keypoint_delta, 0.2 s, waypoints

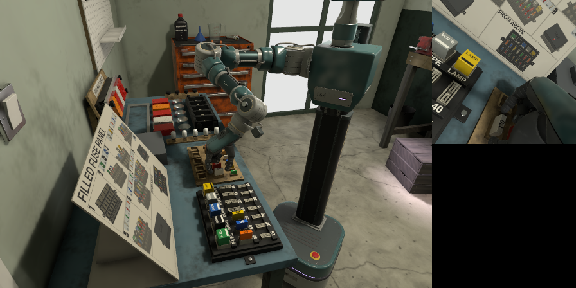R 9 511 712, -1 100 0, -97 -1 -22, 24, tips 15 20 124, 15 74 126, 6 43 74, -10 40 66, -21 40 59. Camera 556, 0 51 86, 100 0 0

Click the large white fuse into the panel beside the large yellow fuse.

R500500500493499498507499502t500505500i500494499m500500501r500500500l500500499
